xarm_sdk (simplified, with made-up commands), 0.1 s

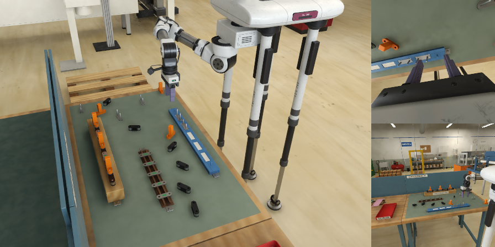R 556 88 975, 1 1 -100, 0 -100 -1, 52. Base. Camera 990 1348 1738, -31 -76 -57, -93 37 1
arm.set_servo_cartesian([556.3, 87.6, 974.6, -179.6, -0.4, -0.1])
arm.set_gripper_position(401)
base.move(0.0, 0.0, 0.0)

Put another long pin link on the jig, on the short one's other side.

arm.set_servo_cartesian([584.0, 35.6, 964.6, -180.1, -0.2, 0.4])
arm.set_gripper_position(447)
base.move(0.0, -0.1, 0.0)
